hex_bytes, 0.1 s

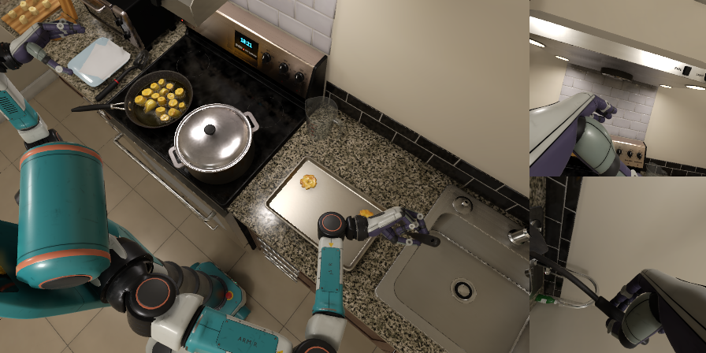R 318 865 200, 82 18 -54, 57 -30 77, 16, tips 14 32 121, 23 61 123, 5 64 122, -8 29 64, -17 31 57. L -539 607 637, 90 43 -11, -29 39 -87, 93, tips 15 10 122, 21 -103 119, 4 -105 123, -13 -106 119, -28 -102 98. Camera 2108, -8 91 40, 100 8 0

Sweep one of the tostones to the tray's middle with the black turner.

87A851766771780765FDD8008008008008008008008008008008008008008008008068088027FF800800000800800800800800800800800800800800800800800800
